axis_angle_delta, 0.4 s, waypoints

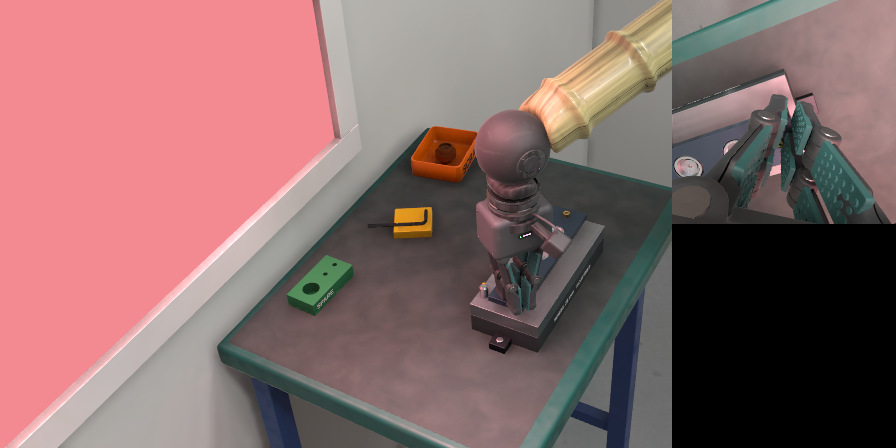R 668 96 887, -1 0 -100, 42 91 0, 8. Camera 120 808 1746, 61 -48 -62, -69 -71 -13

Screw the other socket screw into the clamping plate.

position: 0.7 0.7 0.0; rotation: 0.00 -0.01 -1.00 37.3; gripper: 2.3
